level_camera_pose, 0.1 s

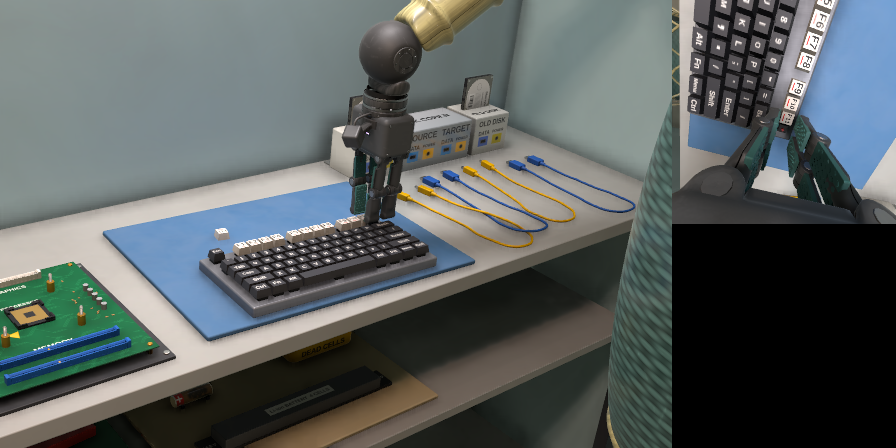R 102 559 1253, 0 100 0, -58 0 81, 21. Base. Camera 616, 4 43 90, 100 -8 0
R525640563500600500442500581021 B500500500

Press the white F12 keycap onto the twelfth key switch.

R522637562500600500442500582021
